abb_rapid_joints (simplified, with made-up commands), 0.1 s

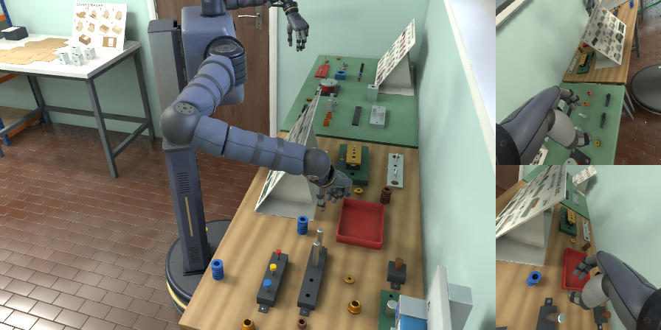R joints 91 117 -110 106 122 -53 -69, 297 -510 960, 2 2 -100, 74 67 3, 30, tips 15 25 124, 24 70 125, 7 69 125, -10 40 66, -21 39 59. L joints 103 90 -98 103 123 -75 -60, 417 400 1093, 0 0 -100, -33 94 0, 57, tips 15 -11 124, 24 -82 125, 6 -83 126, -10 -40 66, -21 -40 59. Torso joints 759. Base. Camera -6 -1329 1672, 9 82 -56, 99 -13 -4
T_ROB_R: MoveAbsJ [91.4,116.6,-110.0,106.3,121.9,-52.7,-69.5], v10, fine, tool0;
T_ROB_R: g_MoveTo 29.7;
T_ROB_R: Set_thumb [14.8,24.6,124.5];
T_ROB_R: Set_index [23.8,69.7,125.2];
T_ROB_R: Set_middle [6.5,68.9,125.0];
T_ROB_R: Set_ring [-9.7,39.8,65.7];
T_ROB_R: Set_little [-20.7,39.0,59.5];
T_ROB_L: MoveAbsJ [103.0,89.7,-98.0,102.9,122.9,-75.2,-60.3], v10, fine, tool0;
T_ROB_L: g_MoveTo 56.6;
T_ROB_L: Set_thumb [15.3,-10.8,124.5];
T_ROB_L: Set_index [23.7,-82.2,125.3];
T_ROB_L: Set_middle [6.3,-82.6,125.5];
T_ROB_L: Set_ring [-9.7,-40.1,65.8];
T_ROB_L: Set_little [-21.1,-39.6,59.2];
Set_torso [758.6];
Set_base [0.0,0.0,0.0];

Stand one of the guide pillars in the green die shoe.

T_ROB_R: MoveAbsJ [89.8,120.1,-108.9,107.6,120.5,-48.3,-63.5], v150, fine, tool0;
T_ROB_R: g_MoveTo 29.2;
T_ROB_R: Set_thumb [14.9,25.4,124.0];
T_ROB_R: Set_index [23.7,69.5,124.8];
T_ROB_R: Set_middle [6.5,69.0,125.1];
T_ROB_R: Set_ring [-9.8,39.8,65.7];
T_ROB_R: Set_little [-21.2,38.9,59.8];
T_ROB_L: g_MoveTo 56.4;
T_ROB_L: Set_thumb [15.3,-11.1,124.5];
T_ROB_L: Set_index [23.7,-82.4,125.3];
T_ROB_L: Set_middle [6.2,-82.9,125.5];
T_ROB_L: Set_ring [-9.8,-40.2,65.4];
T_ROB_L: Set_little [-20.9,-39.6,59.3];
